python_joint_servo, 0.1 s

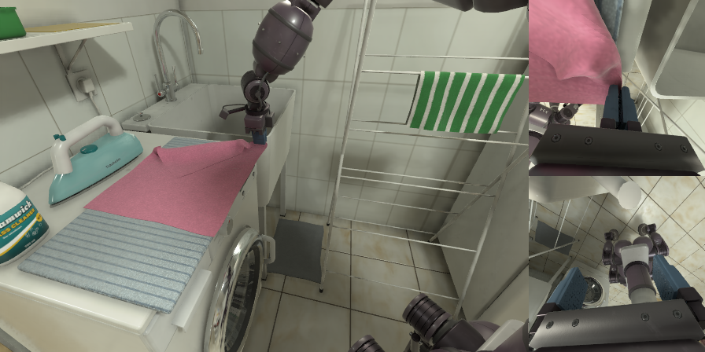R joints 88 27 -77 106 -93 86 -83, 453 73 1070, 0 0 -100, 0 -100 0, 94. L joints -31 104 -84 86 -109 -36 -27, -110 757 883, 11 11 -99, 71 69 16, 2. Torso joints 281. Camera -451 108 1260, 39 72 -58, 87 -49 -2
right.servo_j([1.536, 0.474, -1.343, 1.858, -1.630, 1.501, -1.456])
right.gripper.move(0.094)
left.servo_j([-0.540, 1.810, -1.464, 1.505, -1.907, -0.631, -0.478])
left.gripper.move(0.002)
torso.move(0.281)

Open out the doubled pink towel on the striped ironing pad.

left.servo_j([-0.536, 1.808, -1.460, 1.499, -1.902, -0.628, -0.479])
left.gripper.move(0.015)
